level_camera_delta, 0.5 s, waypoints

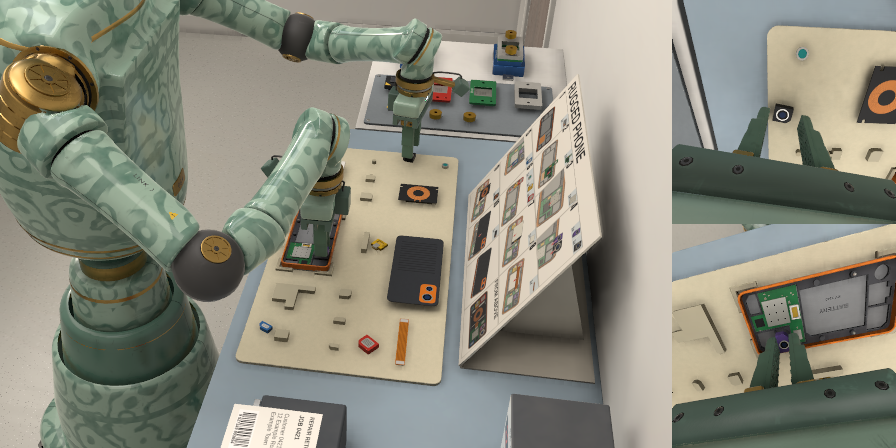R -23 890 1071, 0 100 0, 15 0 99, 13. L 142 887 1363, 0 100 0, -34 0 -94, 35. Base. Camera 924, 0 62 78, 100 0 0

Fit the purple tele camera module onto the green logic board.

R500509500500500500497 L499513502 B500500500
